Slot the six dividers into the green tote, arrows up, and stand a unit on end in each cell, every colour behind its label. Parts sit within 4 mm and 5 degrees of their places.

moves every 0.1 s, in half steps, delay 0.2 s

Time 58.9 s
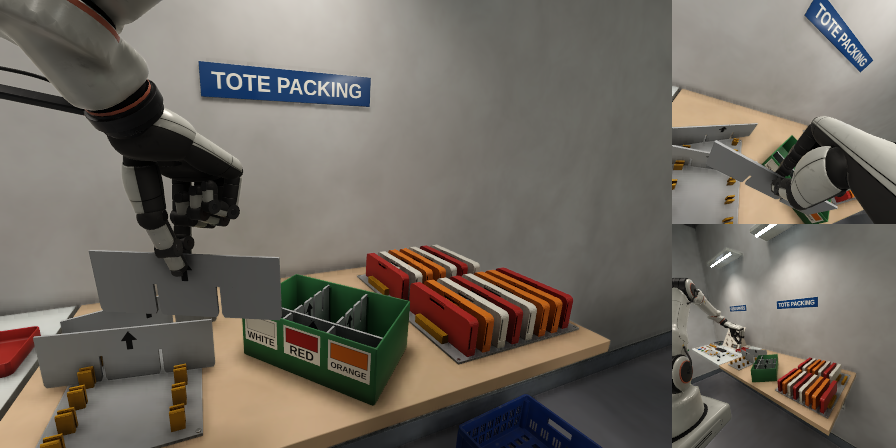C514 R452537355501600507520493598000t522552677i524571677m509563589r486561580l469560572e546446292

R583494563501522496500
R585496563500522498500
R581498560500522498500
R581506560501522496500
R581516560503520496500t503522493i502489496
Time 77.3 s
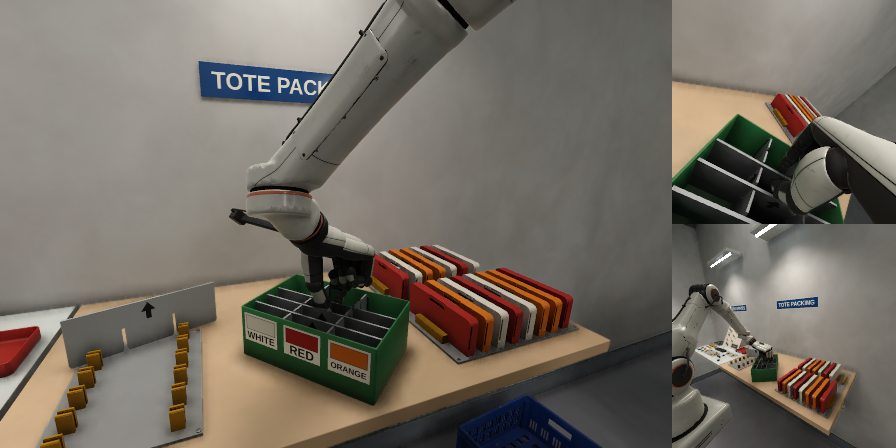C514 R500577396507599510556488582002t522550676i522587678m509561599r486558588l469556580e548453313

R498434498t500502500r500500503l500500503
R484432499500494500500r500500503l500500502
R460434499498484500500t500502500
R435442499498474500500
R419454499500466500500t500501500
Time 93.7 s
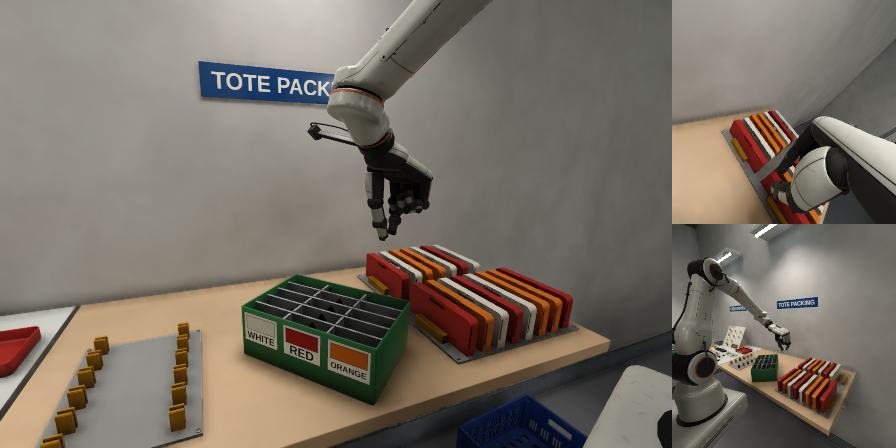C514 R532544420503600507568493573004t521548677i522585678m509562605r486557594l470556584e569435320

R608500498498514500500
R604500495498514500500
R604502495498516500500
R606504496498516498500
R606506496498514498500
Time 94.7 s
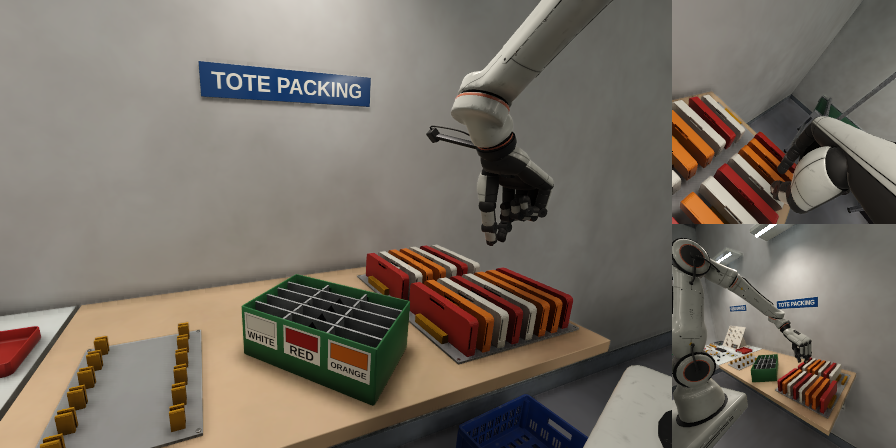C514 R589546418501600503585498552004t521548677i522585678m509562605r486557594l470556584e586430309

R602528497498514498500
R598536496500514500500
R592544495500514500500
R578558497500510498500
R561568498501508496500
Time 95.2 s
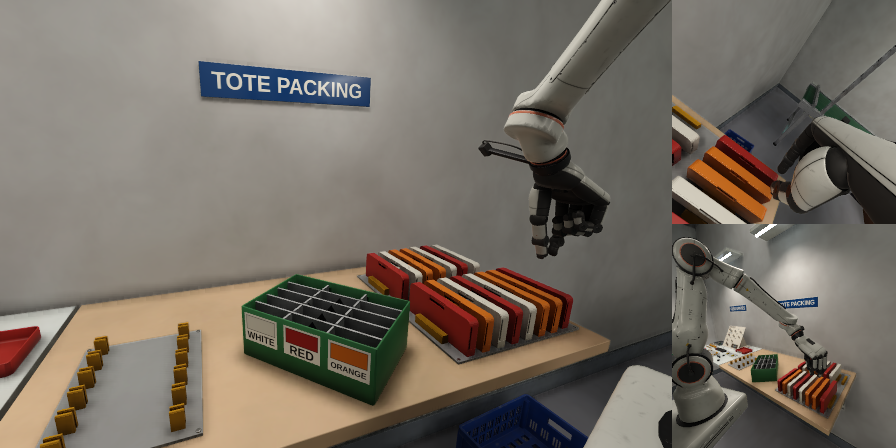C514 R617554417499600501592500540004t521548677i522585678m509562605r486557594l470556584e589430313

R535562500
R514550500500502498500
R502528500
hold
hold
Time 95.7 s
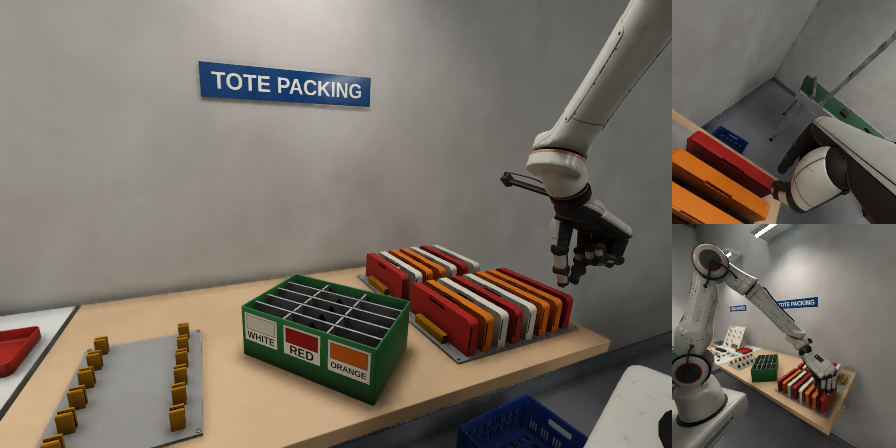C514 R628570416500600500594500535004t521548677i522585678m509562605r486557594l470556584e593434325

hold
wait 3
R498500498
hold
hold
hold
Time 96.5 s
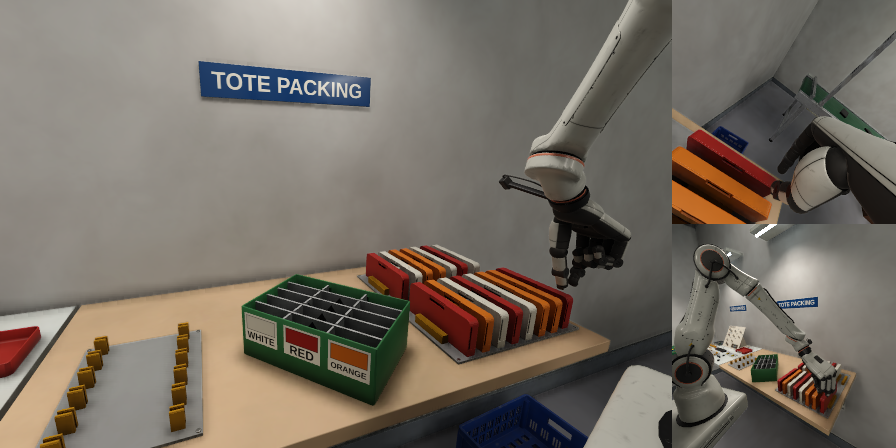C514 R628570416500600500594500535004t521548677i522585678m509562605r486557594l470556584e593434326

R500514498t500496500i499504500
R502528498502502498500
R502530498
R500526498
R500522498i500501500m500499500
R500520498
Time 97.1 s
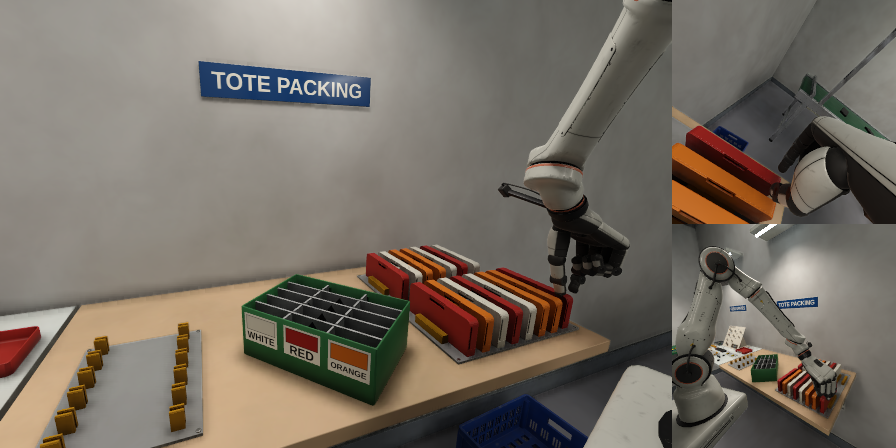C514 R628574416501600501594499534009t521545677i522587678m509563605r486557594l470556584e593435330

R500518498
R500516498
R500510500
Rt501500499
hold
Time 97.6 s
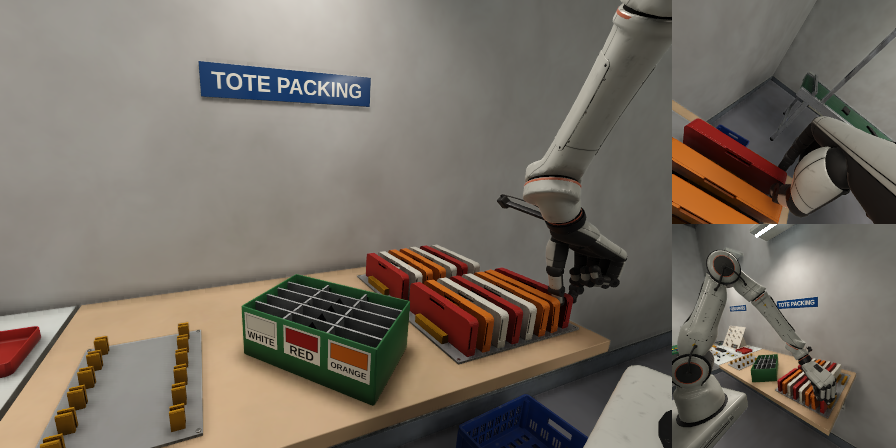C514 R628581416501600501594499534009t521544677i522588678m509562605r486557594l470556584e593437334

Rt500501500i500497500
Rt500499500i500495500
Ri501495500
Rt500499500i501495500
Rt500503500i500497499
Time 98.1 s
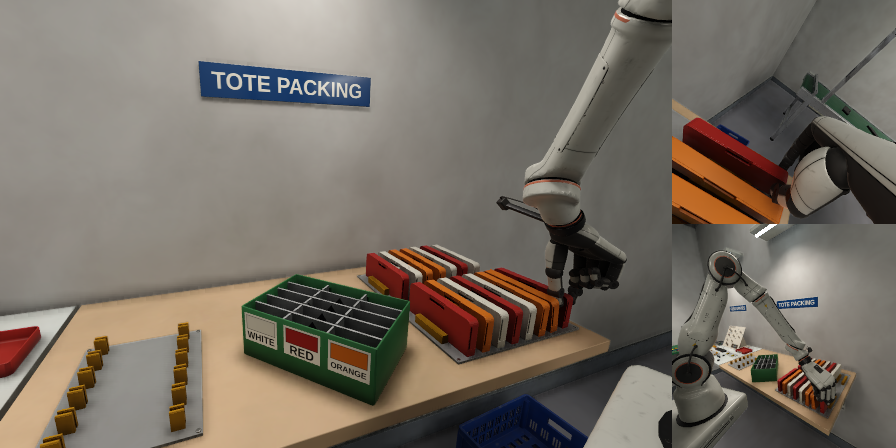C514 R628581416501600501594499534008t521544677i522585678m509562605r486557594l470556584e593438335

Rt500507499i500495498m500500496r500500496l501500497
hold
Rt501507498i501494498m500500495r500500496l501501496
R500494498m500500495r500500496l501501496
R498470500504500501500r500500496
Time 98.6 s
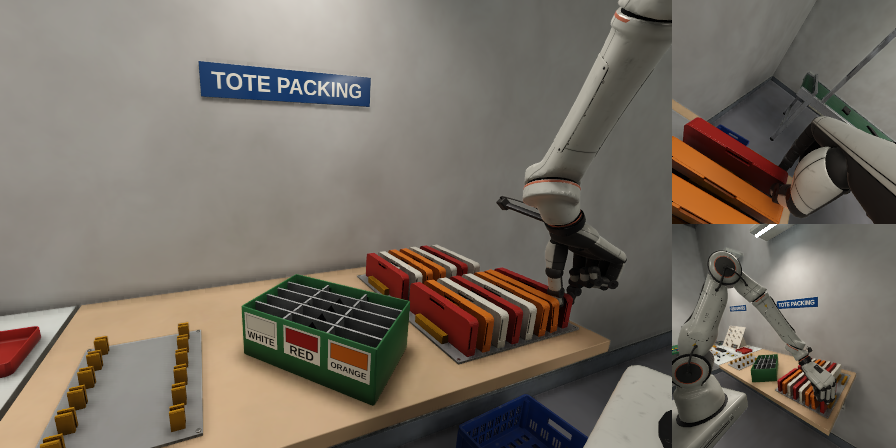C514 R628581416501600501594499534006t521545677i522583678m509562602r486557591l470556582e593438335

R497442504508500503500m500500496r500501496l500501497
R494420513512498504500m500500496r500501496l500501497
R489412527513498506500
R483416542515500507500m500501496r499501497l500501498
R476426557515500507500
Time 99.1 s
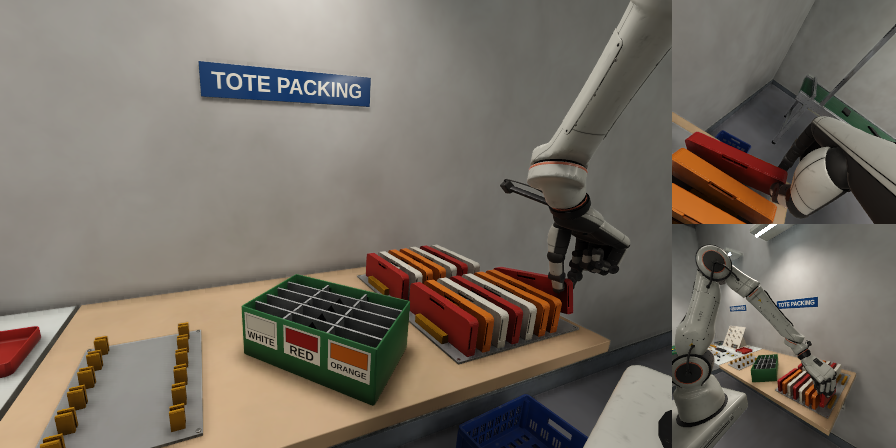C514 R628570418500600507594498535006t522545676i523582678m509562596r486558585l470558576e593434325

R470442570513500506500r499502499
R469454578513500504500
R472468572513500504500
R476474559512498504500
R483458540508498503500
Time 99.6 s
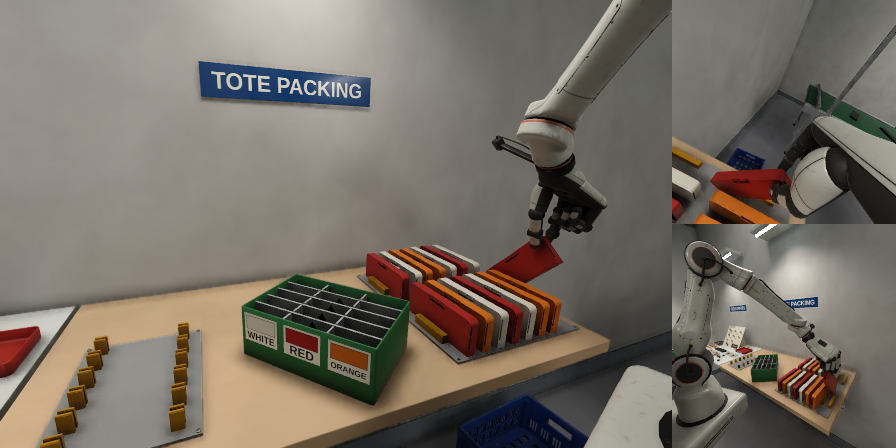C514 R621552436494598520594498535007t522545676i523582678m509563592r485559582l469559574e591433322

R491440519
R497434508
R499448504
R500470502
hold
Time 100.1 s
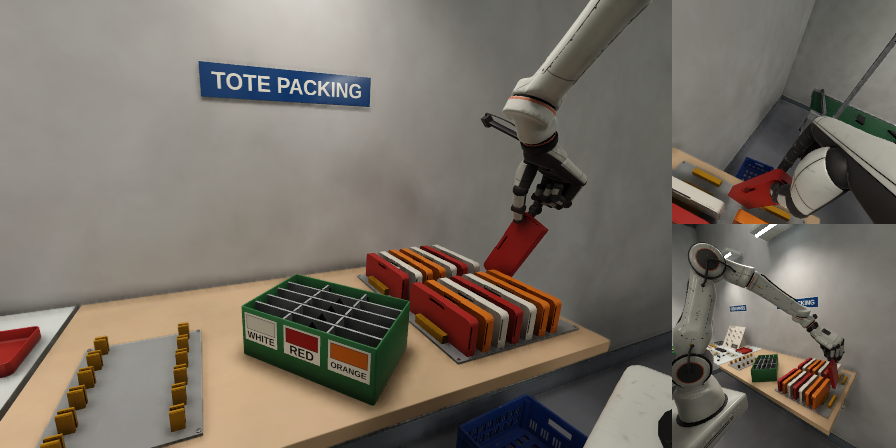C514 R616540446492597525594499535007t522545676i523582678m509563592r485560582l469559574e591433322

hold
hold
hold
R498470498t501513497i502489497m500499501l501499501
R492440497t501522494i503481493
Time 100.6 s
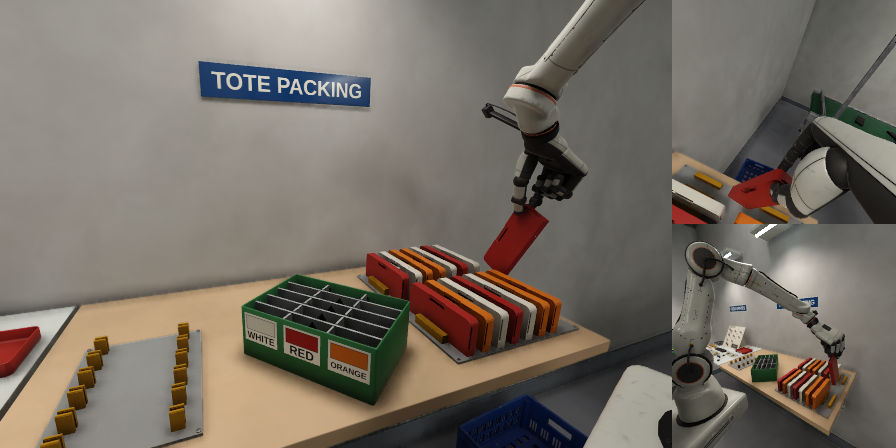C514 R616536446492597525594499535007t522545676i523582678m509563592r485560582l469559574e591432321

R479416492500498500500t502526491i504475490m500500499r500501499l500500499
R465410488496494497500m500501498r500501498l500501498
R446414483495490495500t503526492m500501497r500501497
R429426478495488495500t503525492
R417444476493486495500l500500499
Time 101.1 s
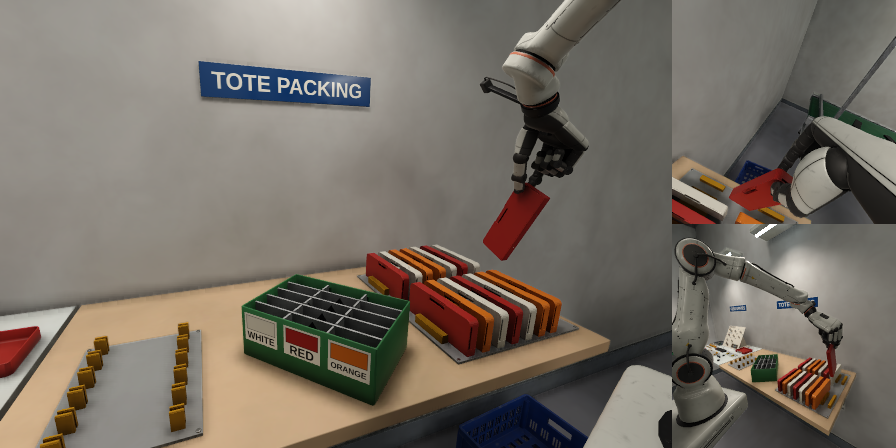C514 R613523445492597525593498536005t521547676i522582678m509563592r485560582l469558574e590431314

R409456475491484492500
R403472472491484492500
R399482471491484494500
R400490469491484494500
R398494469491482492500
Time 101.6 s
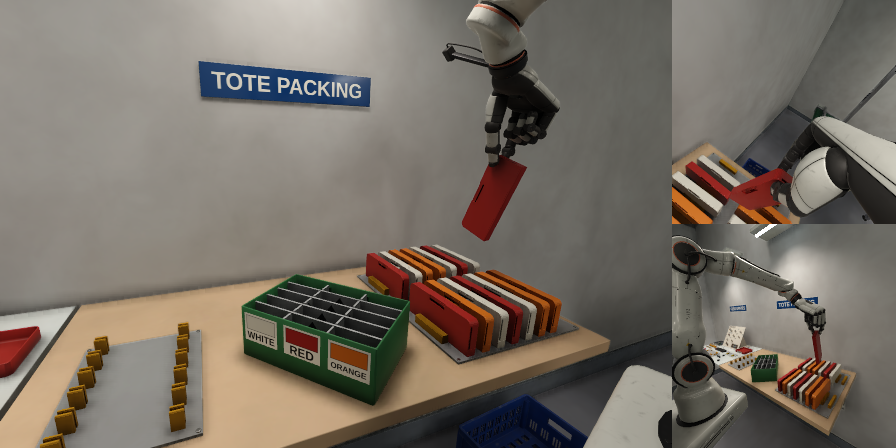C514 R590506438497598517587494549005t521547676i522582678m509564590r486561580l468559572e588429307

R399496471491482494500
R397496471489482494500
R399496471491484494500
R400496469491484494500
R398498469491482492500
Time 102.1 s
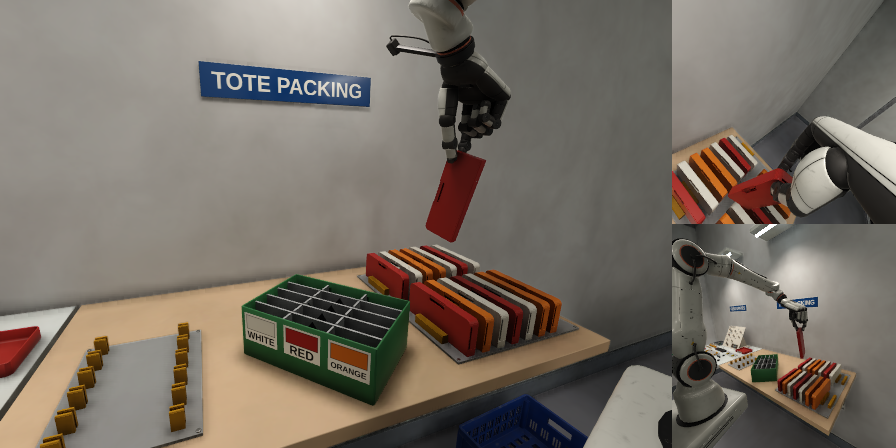C514 R563504430503600509578492562005t521547676i522582678m509564590r486561580l468559572e584430308

R400500469491482494500
R398502469491482494500
R399504471491484494500
R401508471491484494500
R401514471491484494500
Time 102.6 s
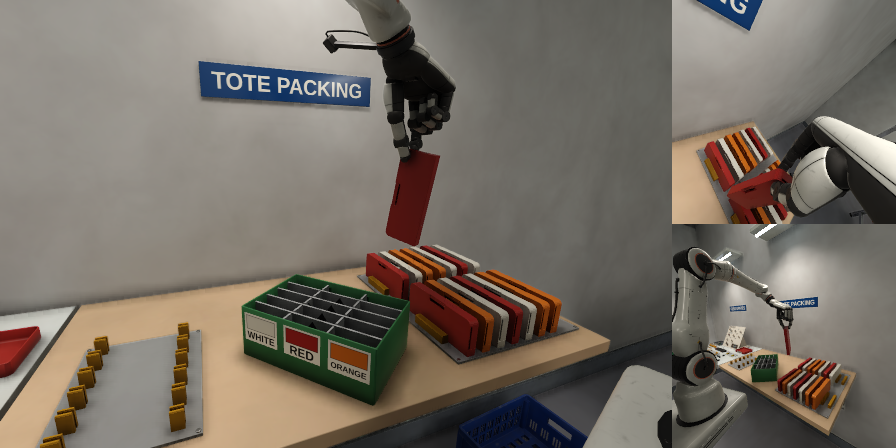C514 R535504421509600503567492574005t521547676i522582678m509564590r486561580l468559572e577431312

R402522469491484494500
R410530471491484494500
R421542475493486495500
R440552482494490497500
R465552488496494499500
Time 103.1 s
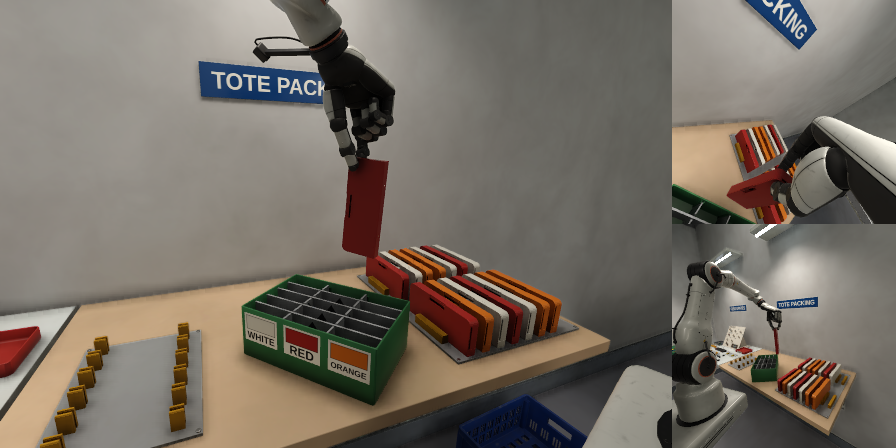C514 R508509413517599496555494584005t521547676i522582678m509564590r486561580l468559572e563436319

R487544496
R500524500
hold
hold
R502498498
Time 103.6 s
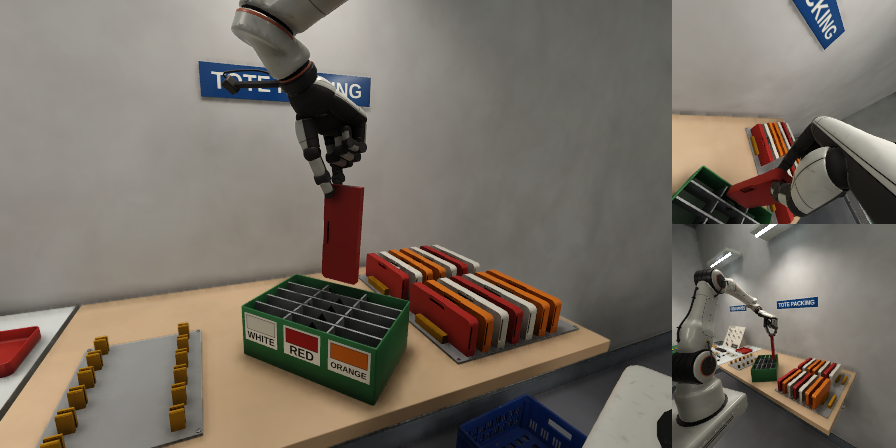C514 R499521410519598495550495586005t521547676i522582678m509564590r486561580l468559572e556440322

hold
hold
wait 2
R504496499
R506496499
hold
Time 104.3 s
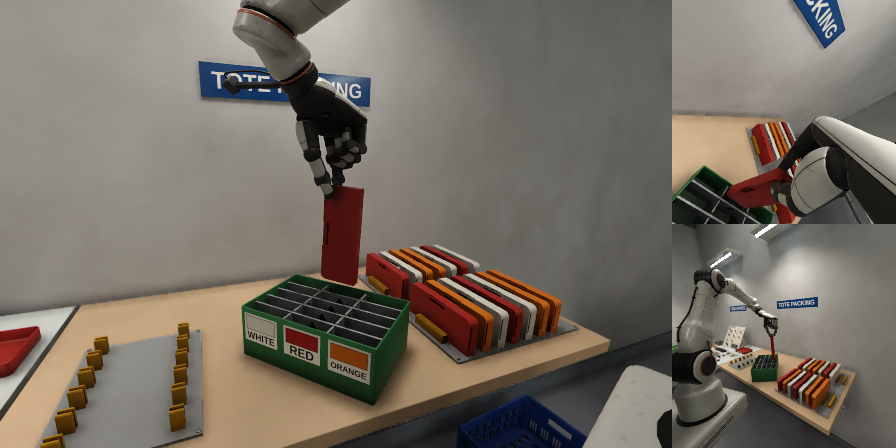C514 R499521410519598495550495586005t521547676i522582678m509564590r486561580l468559572e556439322

Rt504526491m500500499
hold
hold
R504504501498500498500
R504510501497500495500
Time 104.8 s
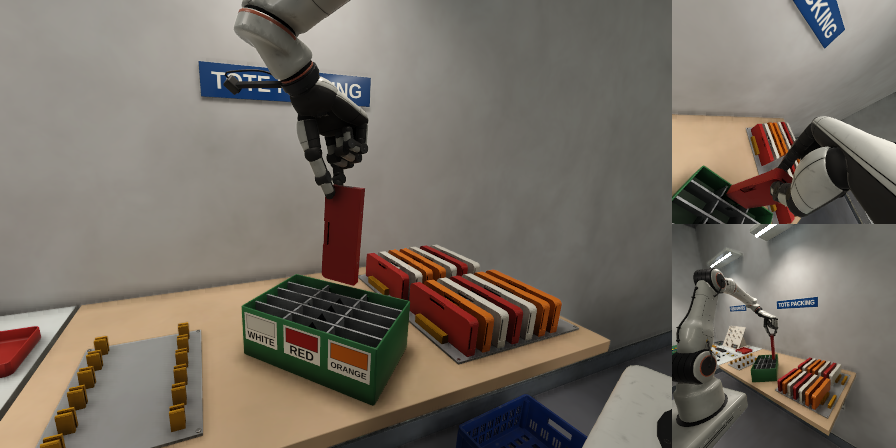C514 R499521410519598495550495586005t521547676i522582678m510564589r486561580l468559572e557439321

R502516500497502493500
R502518500497502493500
R504520501
R504522499
R504522499
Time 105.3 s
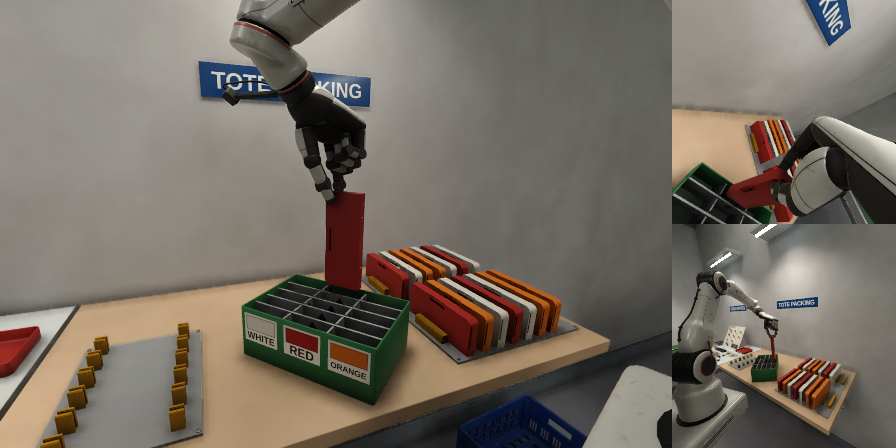C514 R500525410523597492551495586005t521547676i522582678m510564589r486561580l468559572e554441323

R502518498
R502510500
hold
hold
R502498498
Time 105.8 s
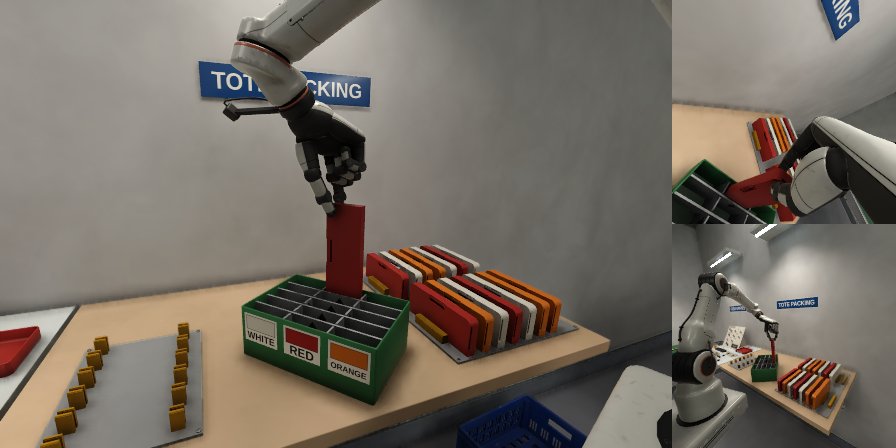C514 R500530410523597492551495586005t521547676i522582678m510564589r486561580l468559572e553442324

hold
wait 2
R502516498
R502536500
R500548500
R500550500
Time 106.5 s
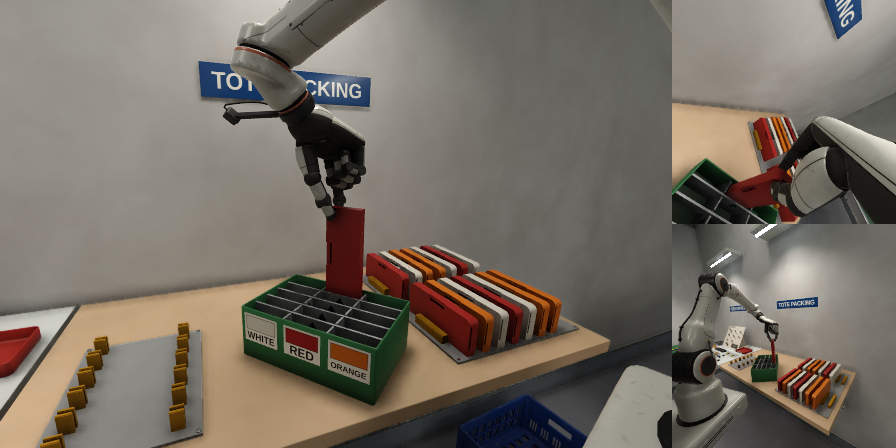C514 R500533410523597492551495586005t521547676i522582678m510564589r486561580l468559572e552442325

R502544498
R502538498
R502532498
R502526498
R502518498
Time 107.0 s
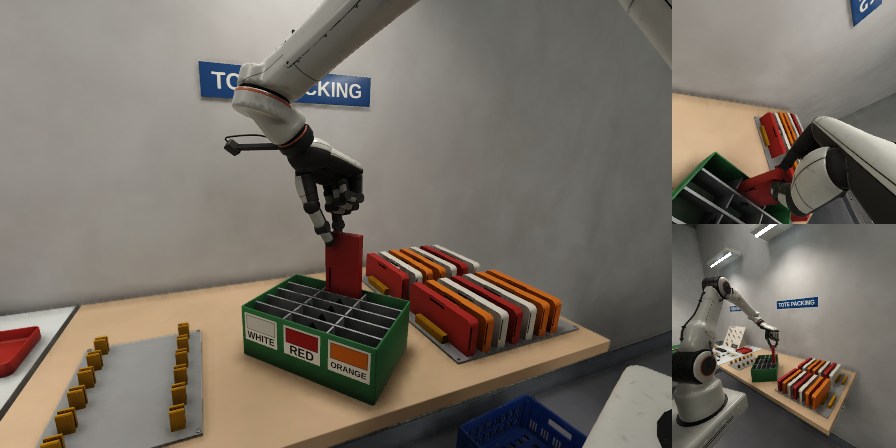C514 R500546410523597492551495586005t522547676i522582678m510564589r486561580l468559572e549445327

R502512500
R502508500
R502506500
hold
hold
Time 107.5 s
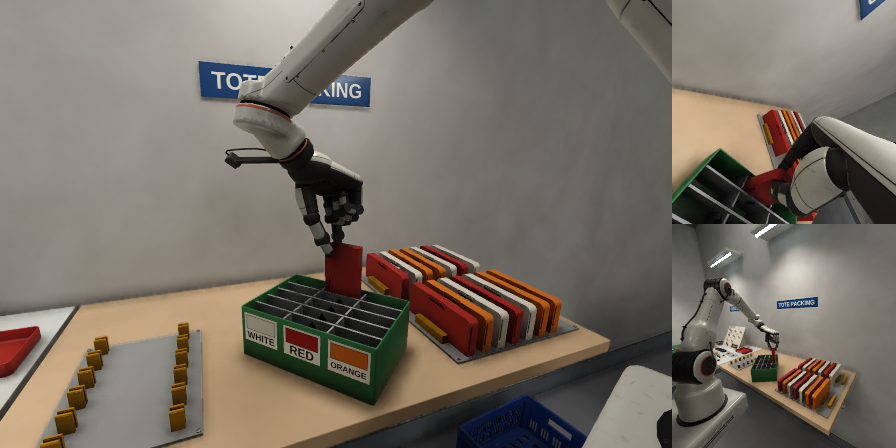C514 R500551410523597492551495586005t521547676i522582678m510564589r486561580l468559572e548446328

R502498498t502520494i503481493
Rt501507498i501493498
Rt500499500i500501500
R502496500t500499500i500501500
R502494500t500499500i500502500
R502490498t500498500
R504478499t500497500i499503500
R504464501
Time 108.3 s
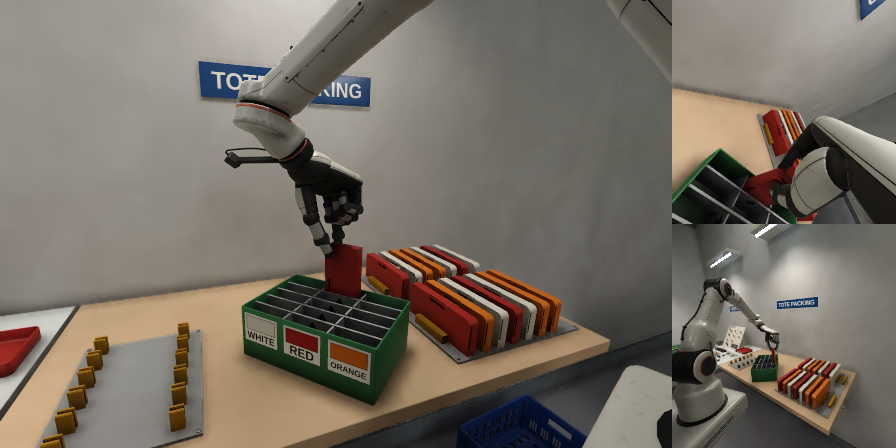C514 R499550410523597492551495586009t521544676i522585678m510564589r486561580l468559572e548446328

R504454501t501500500i499503500m500498504r500499502l501498503
R508448499t500504500i500498500m499498517r500497514l502497512
R529448499500504500500t500505500
R553454499502508502500t500505500r500499509
R579466499503512505500i501496499m500501502r500500502
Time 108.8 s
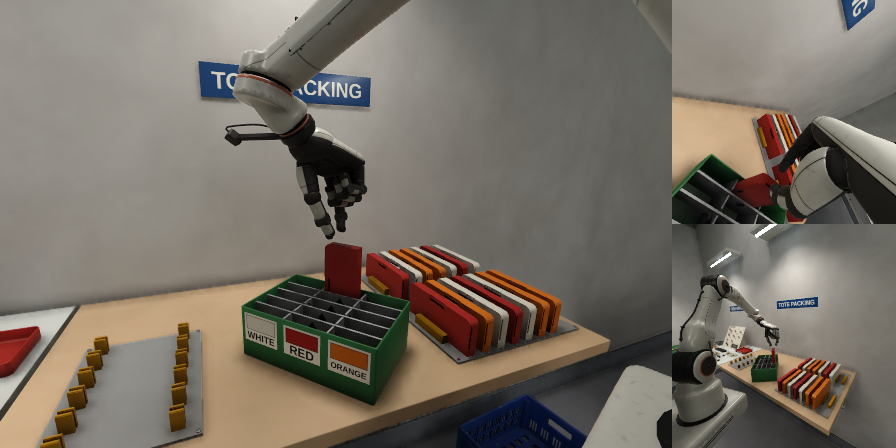C514 R501539410523597492551495586008t522544677i522587678m509561600r486558589l470556580e551444326

R597474500503516505500t500506498i501492497m500500497r500500498l500500498
R605486501503518505500t499500500i500499500m500501500r500500501l500500501
R607494502504516503500t499499500i499503501m500500501r500500501l500500501
R609498500504516503500t500498501
R608500498504518503500
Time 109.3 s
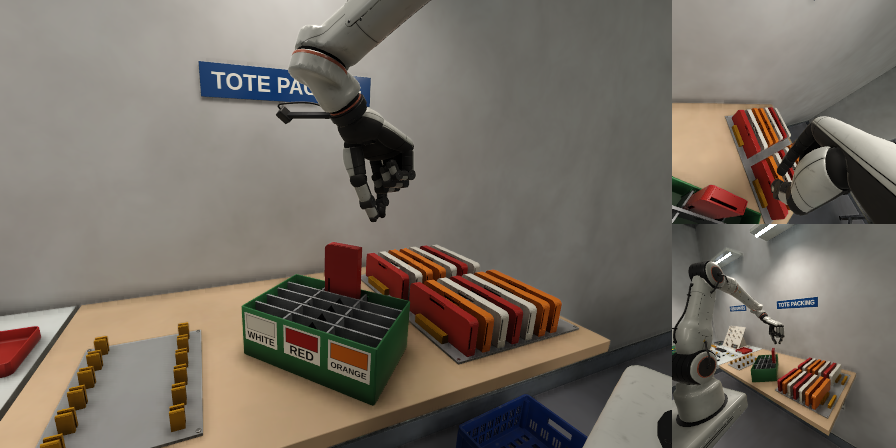C514 R524533410517598492562495578001t521549676i523582677m509562604r486557593l469556584e565436320

R608502498504518503500
R608504500504518503500
R607504502506518503500
R605504501506516503500
R606506499504516501500
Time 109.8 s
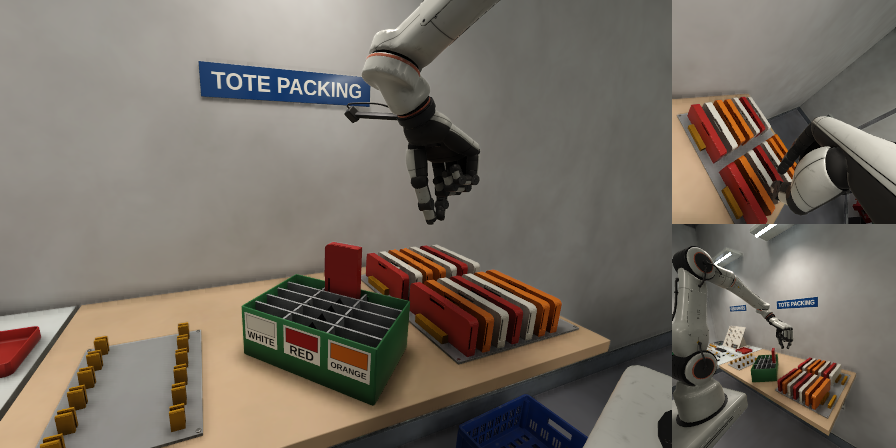C514 R553533410511599493574496567003t521548676i522584678m509562605r486557594l469556585e578431312

R608508500504518501500
R604512499504518503500
R604516499506516503500
R604522499506516501500
R602530499504518501500
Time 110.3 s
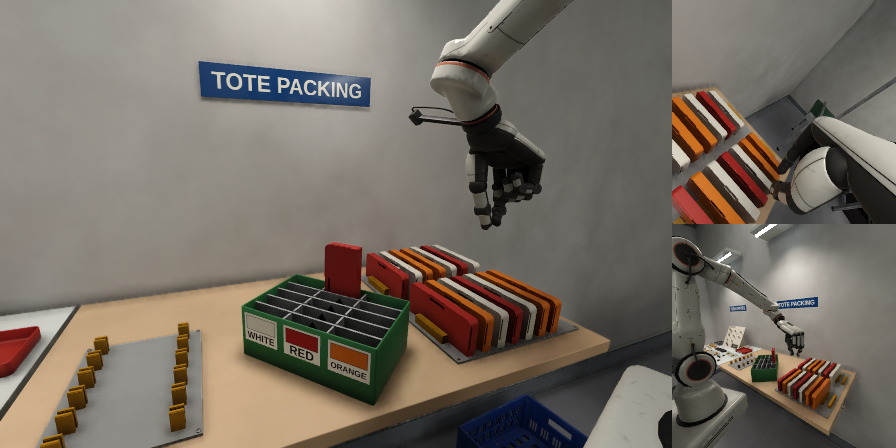C514 R582536411506600495584498554003t521548676i522584678m509562605r486557594l469556585e586429305

R597538500504516503500
R593546501506514501500
R585560500504514501500
R571572500504512501500
R555584501504510499500
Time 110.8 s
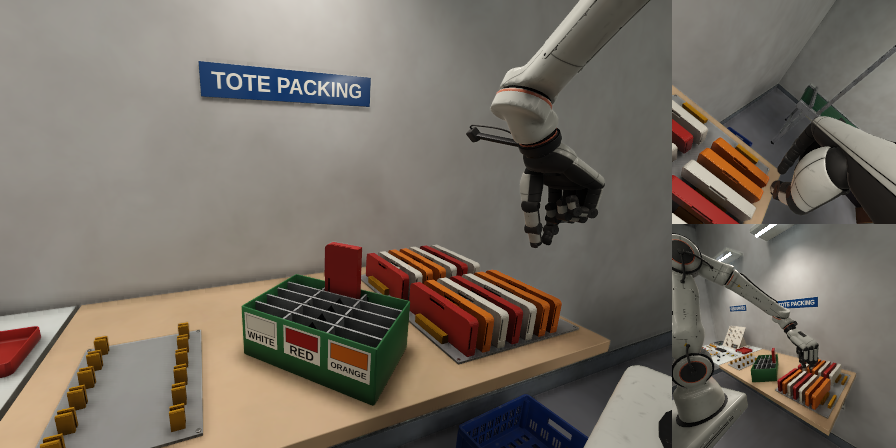C514 R608547411501600498591499541003t521548676i522584678m509562605r486557594l469556585e589429305

R538588500502506498500
R518576499502504498500
R506554499
R500528500
hold
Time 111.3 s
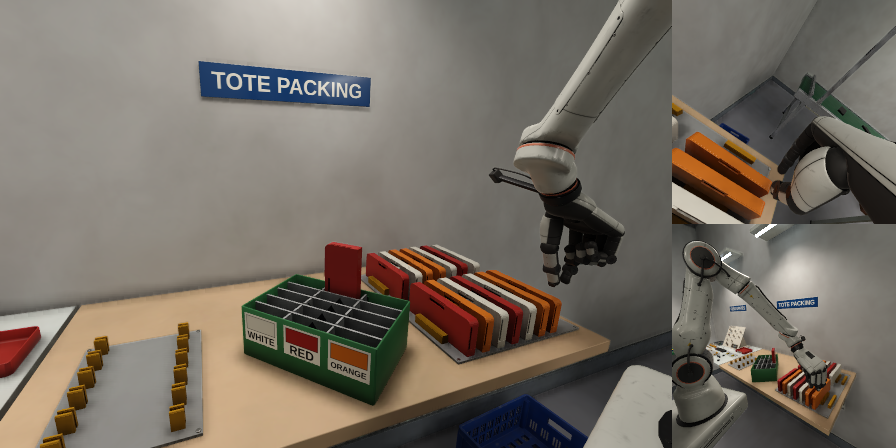C514 R619568411500600500594500534003t521548676i522584678m509562605r486557594l469556585e590432319

hold
hold
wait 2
R498500500
R496500499
hold
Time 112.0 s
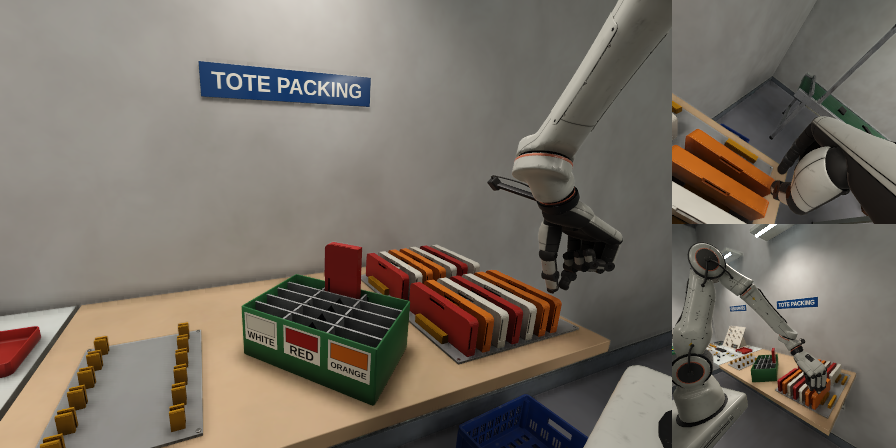C514 R619570411501600501594499534003t521548676i522584678m509562605r486557594l469556585e590433322

hold
hold
R500514498t500496500i499505500
R500528500500502500500
R502530500
R500526500
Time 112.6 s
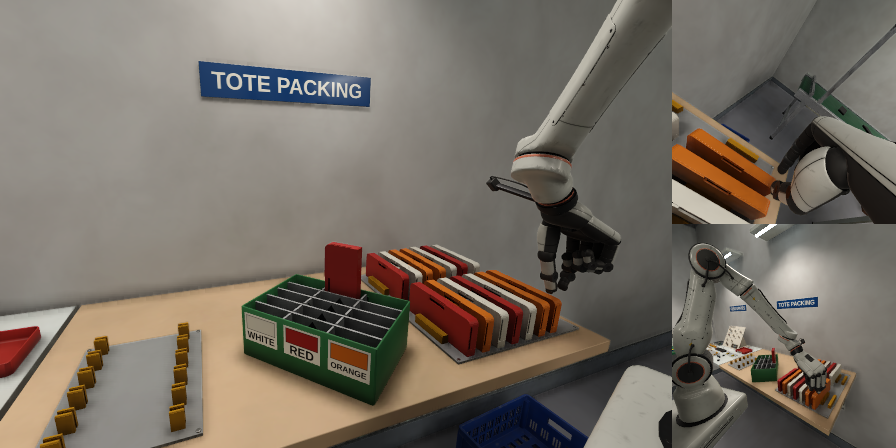C514 R619571411501600501594499534005t521547676i522585678m509562606r486557594l469556585e590433323

R500524498i500501500
R500520498
R500518498
R500516498
R498510500
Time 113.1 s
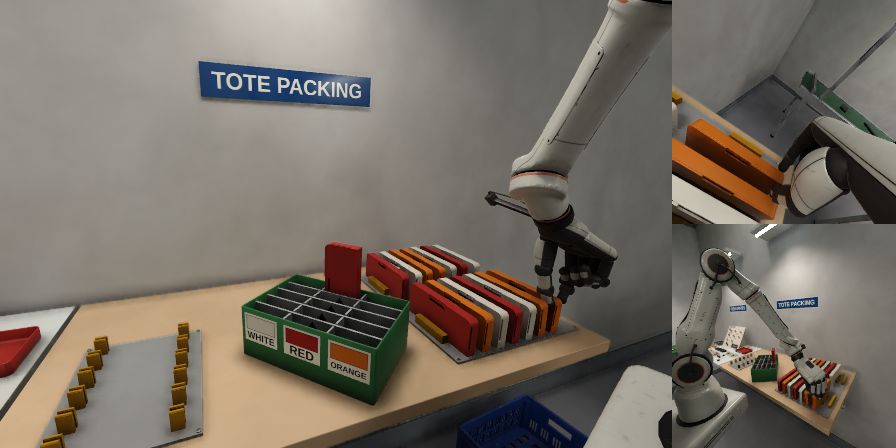C514 R619579411501600500594499534009t521544676i522588678m509562606r486557594l469556585e590435329

hold
hold
Rt500502500i500498500
Rt500505500i500496500
hold
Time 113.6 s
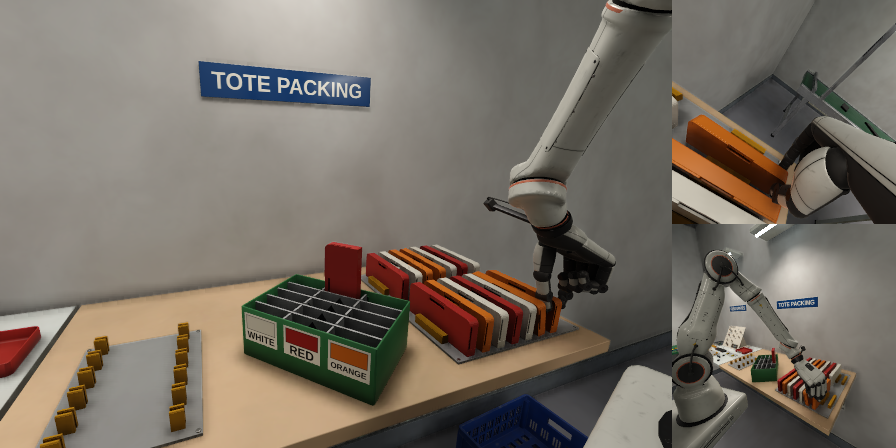C514 R619581411501600500594499534009t521544676i522588678m509562606r486557594l469556585e590436332

Rt501500500i499500500
Rt501503499i501497499m500500499r500500499l501500499
Rt501506498i501494498m500499495r500500496l501501496
hold
Rm500500495r500500496l501501496
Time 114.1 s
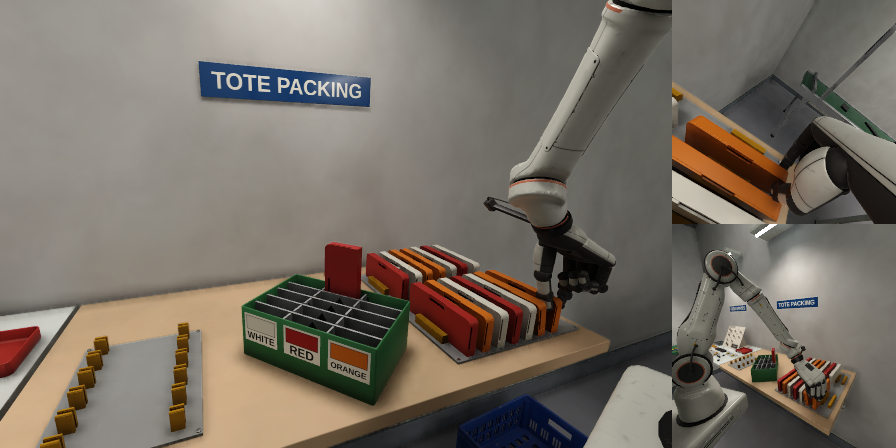C514 R619581411501600500594499534006t521547677i522586678m509562605r486557593l470556584e590436331

R500494498m500500495r500500496l500501497
R500470498504500501500r500501496l500501497
R500442498508500501500m500500496r500501496l500501497
R497420508512500504500m500500496r500501496l500501497
R492410521515500507500
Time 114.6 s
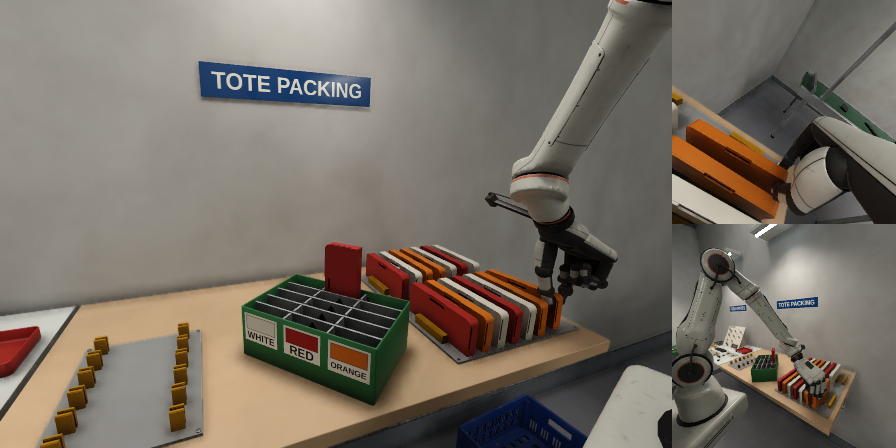C514 R619577411501600503594499534005t522547676i522585678m509562597r486558586l470558578e590435329

R485414538515500507500m500501497r500502498l500500498
R479426555515500507500
R474442571515500505500
R471454576513500504500
R474468573512500504500
